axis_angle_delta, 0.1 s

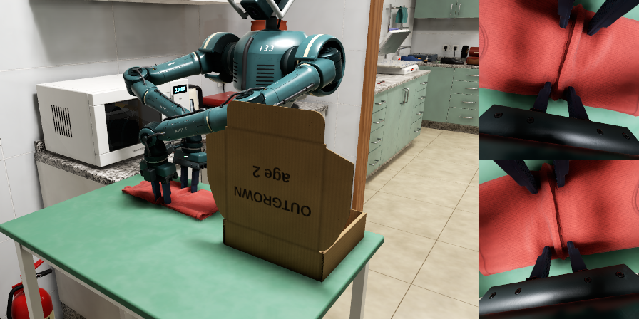R 343 -69 18, 14 2 -99, 14 -99 0, 32. L 454 -58 17, -11 -1 -99, -13 99 0, 31. Base. Camera 1116 918 528, -68 -66 -32, -70 72 0

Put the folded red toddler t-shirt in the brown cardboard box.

right position: 0.1 -0.1 -0.4; rotation: -0.95 0.28 -0.15 0.2; gripper: 3.2
left position: 0.0 0.1 -0.3; rotation: 0.31 0.95 -0.05 0.2; gripper: 3.2
base: 0.0 0.0 0.0
